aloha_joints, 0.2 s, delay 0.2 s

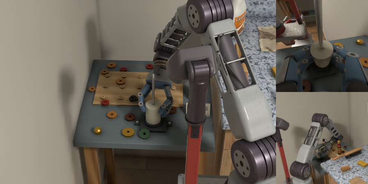R joints -28 43 99 31 90 -67, 617 310 54, -84 15 -53, 18 98 -1, 39, tips 19 -28 146, 18 27 146, -18 29 146, -18 -30 147. Torso joints 299. Camera -563 249 1118, 77 7 -64, 8 -100 -2
[-0.489, 0.747, 1.727, 0.548, 1.571, -1.170, 0.31, 0.019, -0.028, 0.146, 0.018, 0.027, 0.146, -0.018, 0.029, 0.146, -0.018, -0.030, 0.147, 0.299]

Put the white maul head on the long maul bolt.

[-0.488, 0.747, 1.726, 0.548, 1.572, -1.169, 1.00, 0.019, -0.074, 0.147, 0.018, 0.072, 0.148, -0.018, 0.072, 0.148, -0.018, -0.071, 0.147, 0.299]
